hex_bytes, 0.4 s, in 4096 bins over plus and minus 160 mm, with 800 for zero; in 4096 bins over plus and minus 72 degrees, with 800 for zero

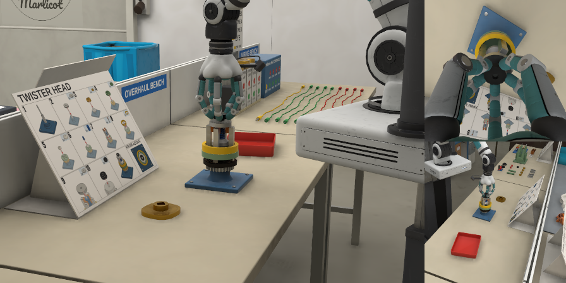R 23 308 1545, 0 100 0, -72 0 -69, 28, tips 0 -22 146, 22 -6 147, 13 18 146, -14 18 146, -21 -7 147. Camera 490, 0 24 97, 100 -1 0

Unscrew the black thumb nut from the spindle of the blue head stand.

8068018037FC7FB307EAA800800800800800800800800800800800800800800800
